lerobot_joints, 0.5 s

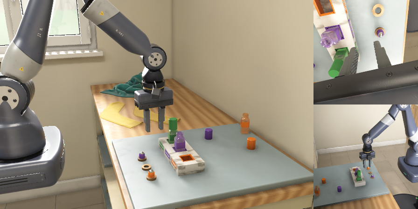R joints 2 33 100 3 48 -101, 461 -6 136, 0 4 -100, -99 -12 -1, 34. Torso joints 530. Base. Camera 239 -863 497, 25 92 -31, 96 -27 -2
{"j1.pos": 2.1, "j2.pos": 32.7, "j3.pos": 99.6, "j4.pos": 3.2, "j5.pos": 47.6, "j6.pos": -101.3, "grip.pos": 31, "t1.pos": 530.3, "forward.pos": 0.0, "left.pos": 0.0, "turn_left.pos": 0.0}

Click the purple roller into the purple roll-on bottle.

{"j1.pos": -0.5, "j2.pos": 36.0, "j3.pos": 109.2, "j4.pos": 0.2, "j5.pos": 34.3, "j6.pos": -100.8, "grip.pos": 31, "t1.pos": 530.4, "forward.pos": 0.0, "left.pos": -0.1, "turn_left.pos": 0.0}
